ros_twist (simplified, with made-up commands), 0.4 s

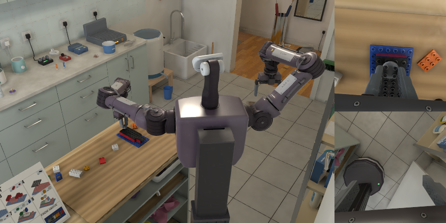R 422 -380 335, 0 0 -100, 0 -100 0, 110. L 538 426 79, 0 0 -100, 73 -68 0, 25. Base. Camera -1078 221 1270, 82 -3 -56, -5 -100 -2

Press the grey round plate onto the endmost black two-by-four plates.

right_twist: {linear: {x: -0.001, y: 0.000, z: 0.000}, angular: {x: 0.00, y: 0.00, z: 0.00}}
right_gripper: {position: 0.110}
left_twist: {linear: {x: 0.003, y: 0.004, z: 0.000}, angular: {x: -0.01, y: 0.00, z: -0.01}}
left_gripper: {position: 0.000}
cmd_vel: {linear: {x: 0.000, y: 0.000}, angular: {z: 0.000}}
